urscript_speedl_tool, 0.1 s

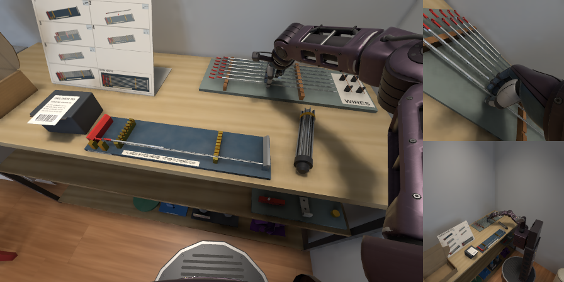R 202 363 549, 0 100 0, 21 0 98, 14, tips 12 25 105, 20 53 106, 5 52 104, -8 33 56, -18 33 49. Base. Head 2 52. Camera 1147, 0 79 62, 100 0 0

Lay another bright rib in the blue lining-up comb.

speedl(in_tool([0.000, 0.000, 0.000, 0.00, 0.00, 0.00]), a=5)
rq_move(207)
set_thumb([0.000, 0.000, 0.000])
set_index([0.000, 0.000, 0.000])
set_middle([0.000, 0.000, 0.000])
set_ring([0.000, 0.000, 0.000])
set_little([0.000, 0.000, 0.000])
set_base([0.000, 0.000, 0.00])
set_head([0.00, 0.00])
